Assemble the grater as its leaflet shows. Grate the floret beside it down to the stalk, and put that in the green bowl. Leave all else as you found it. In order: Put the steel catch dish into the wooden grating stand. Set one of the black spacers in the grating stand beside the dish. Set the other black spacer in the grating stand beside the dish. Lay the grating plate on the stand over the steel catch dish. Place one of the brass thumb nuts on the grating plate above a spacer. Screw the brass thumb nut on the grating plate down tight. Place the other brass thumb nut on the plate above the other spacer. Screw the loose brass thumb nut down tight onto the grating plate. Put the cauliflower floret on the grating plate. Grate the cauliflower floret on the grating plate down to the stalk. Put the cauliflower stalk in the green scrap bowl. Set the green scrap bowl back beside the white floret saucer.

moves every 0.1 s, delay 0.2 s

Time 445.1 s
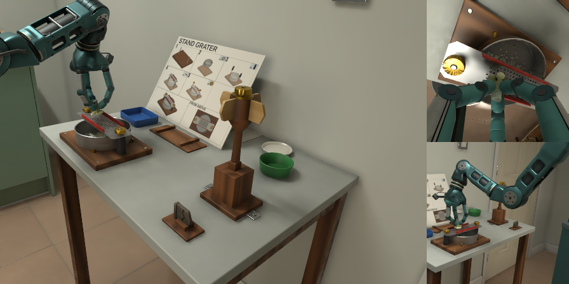C525 R425579457514598485567479429008t500488651i510505650m489506652e391537401

Rt499512493i489493493m514485489
R501501499t499512493i489493493m513485489
R505504494t499512493i489493493m514485489
R511508488t499513493i488492492m514485489
R515507483t499513493i487492492m514485489
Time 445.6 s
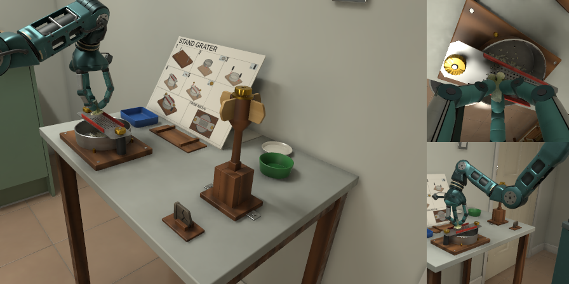C525 R425579456514598485568480429008t500488651i510506650m489506652e391537402

R518503481t499514493i487492492m515484489
R520502478t499515492i485491490m516484487
R521502477t499516491i483489488m519482485
R519499479t499517490i480488486m521481482
R514496484t499518490i479487485m523480481
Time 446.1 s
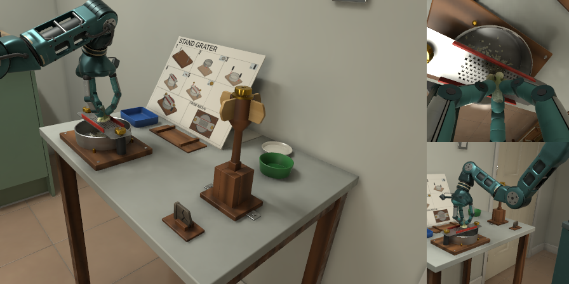C525 R434580447514598486568481429008t500488650i510506650m489506652e394538397

R501498499499500499500t499517490i482489487m520482483
R487503513t499514493i485491490m517484487
R478505523t499516491i483489488m519482485
R475503526t499519489i480488486m522481482
R477497526t499514492i487492491m515484488
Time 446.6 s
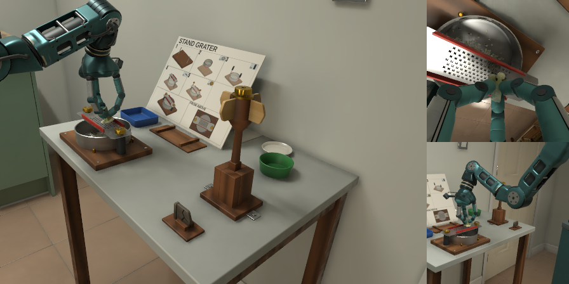C525 R434580446514598485568479429007t500488651i509505650m489506651e395538396

R481494521t499514493i487492492m515484489
R493499507t499513493i487492492m515484489
R506506493t499514493i487492492m515484489
R515507484t499513493i487492492m515484488
R518503481t499513493i487492492m515485488
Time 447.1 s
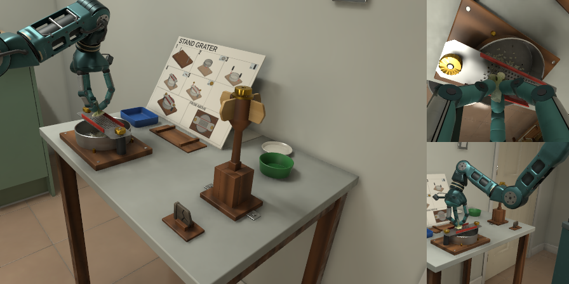C525 R426580455514598485568479429008t500488651i509505650m489506652e391537401

R520502478t499513493i486491491m516484488
R520502477t499515492i483490489m518483486
R519497480t499512494i486491491m515484488
R514495484t499514493i483490489m518483486
R501498499t499513493i485491491m516484488
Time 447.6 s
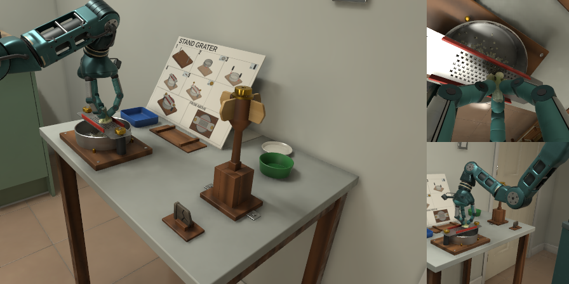C525 R435580446514598486568480429008t500488651i510506650m489506652e394538397

R487504513t499515492i484490489m517483486
R478505523t499516491i482489488m519482485
R476502526t499515491i484490489m517483486
R478496525t499512494i489493493m513486490
R481494520t499511494i489493493m513486490
